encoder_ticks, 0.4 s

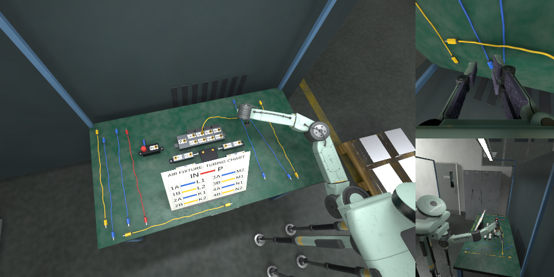R joints 3 108 -104 68 77 -94 69, 876 224 81, 43 -39 -81, 19 92 -34, 27. Torso joints 595. Base. Camera 277 730 1189, 39 -18 -90, -27 -96 8
2078,3281,868,2820,2929,978,2830,27,595,0,0,2048

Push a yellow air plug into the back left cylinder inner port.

2078,3280,824,2803,2925,937,3157,27,595,0,0,2048
